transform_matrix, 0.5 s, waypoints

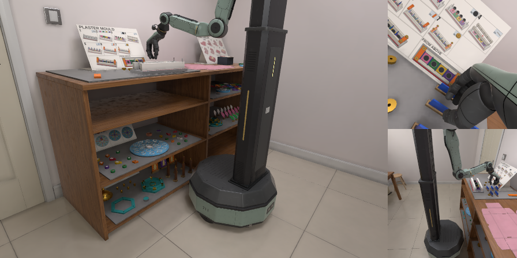R 607 164 973, -1 0 -100, 100 0 -1, 20, tips 19 36 149, 31 76 150, 8 76 150, -13 48 80. Base. Camera -679 1173 1045, 62 -70 -35, -74 -67 2
matrix: -0.001 1.000 -0.010 0.607 1.000 0.001 0.004 0.164 0.004 -0.010 -1.000 0.973; gripper: 0.020; thumb: 0.019 0.036 0.149; index: 0.031 0.076 0.150; middle: 0.008 0.076 0.150; ring: -0.013 0.048 0.080
base: 0.000 0.000 0.000

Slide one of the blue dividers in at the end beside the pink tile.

matrix: -0.011 1.000 -0.001 0.620 1.000 0.011 0.001 0.158 0.001 -0.001 -1.000 0.967; thumb: 0.020 0.037 0.148; middle: 0.009 0.076 0.150
